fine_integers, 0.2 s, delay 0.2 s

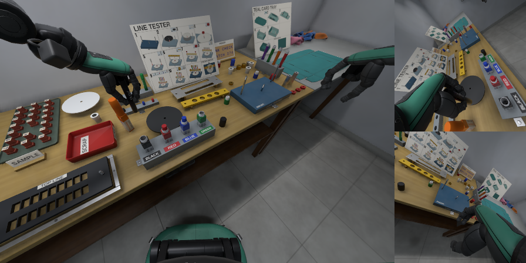R 491 -423 201, 0 0 -100, 98 20 0, 47, tips 15 16 125, 24 77 125, 6 78 125, -9 41 66, -21 39 60. L 490 185 183, 1 1 -100, -70 72 0, 8, tips 15 -35 124, 24 -58 125, 7 -57 125, -10 -43 56, -22 -42 51. Base. Camera 168 -3 426, 63 -2 -78, -3 -100 1
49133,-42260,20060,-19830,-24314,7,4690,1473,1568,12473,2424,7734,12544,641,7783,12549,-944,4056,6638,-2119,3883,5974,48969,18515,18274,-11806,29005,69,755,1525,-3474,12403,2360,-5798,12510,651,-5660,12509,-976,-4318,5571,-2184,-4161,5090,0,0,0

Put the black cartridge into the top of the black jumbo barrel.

49145,-42261,20042,-19835,-24316,15,4666,1481,1529,12475,2432,7727,12539,637,7725,12541,-946,4064,6650,-2100,3883,5977,41369,15798,17163,-8697,30238,66,0,1589,-4588,12066,2215,-5103,12253,593,-5170,12272,-987,-4341,5561,-2127,-4122,5120,-4,-1,0
